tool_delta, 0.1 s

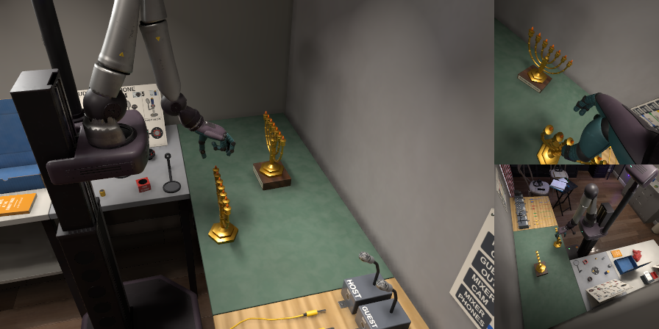R -101 720 1081, 4 100 -2, 97 -4 23, 67, tips 15 6 125, 24 88 126, 6 88 125, -10 40 66, -22 39 59. Base. Camera 1024, 0 58 82, 100 0 0

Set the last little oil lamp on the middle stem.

done
